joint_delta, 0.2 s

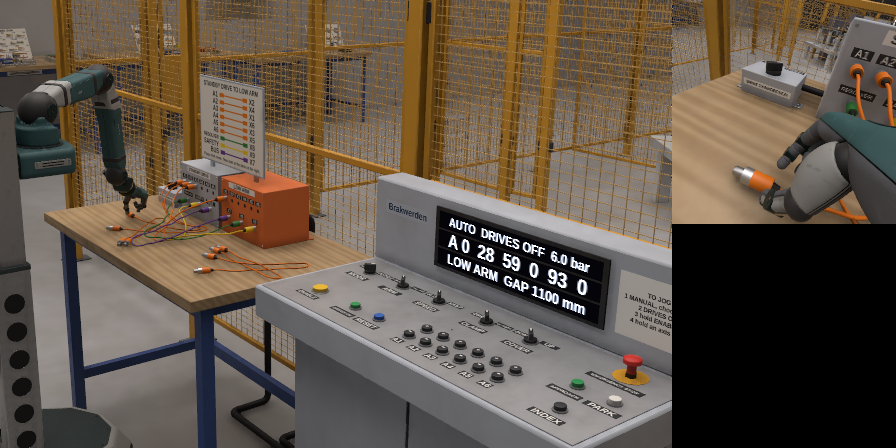R joints -34 74 99 -39 42, 516 352 884, -1 48 -88, 100 3 0, 17, tips 15 24 124, 15 69 125, 6 43 74. Torso joints 867. Base. Camera -905 -2778 1824, 58 76 -28, 80 -60 2

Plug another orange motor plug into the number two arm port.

R491527468506506501t500500500i500500500m500500500 B500500500
